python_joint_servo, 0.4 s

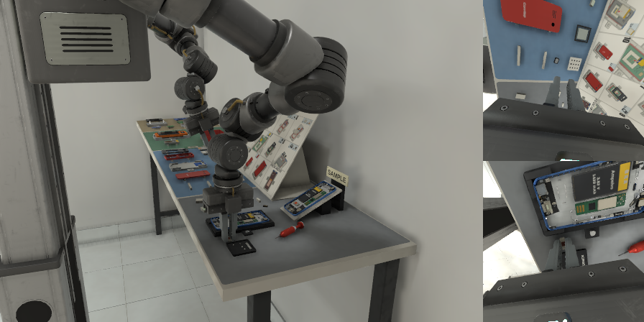R joints 64 -3 -122 100 -64 -30 -83, 293 -25 13, 0 0 -100, 100 10 0, 9. L joints 72 59 -118 136 -58 -56 71, 338 348 133, 34 5 -94, 94 6 34, 15. Torso joints 936. Base. Camera 106 -773 430, 27 92 -29, 96 -28 0
right.servo_j([1.121, -0.051, -2.133, 1.738, -1.110, -0.529, -1.445])
right.gripper.move(0.009)
left.servo_j([1.262, 1.022, -2.055, 2.382, -1.017, -0.985, 1.239])
left.gripper.move(0.015)
torso.move(0.936)
base.move(0.000, 0.000, 0.000)

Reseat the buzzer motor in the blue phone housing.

right.servo_j([1.120, -0.052, -2.135, 1.741, -1.110, -0.540, -1.441])
right.gripper.move(0.005)
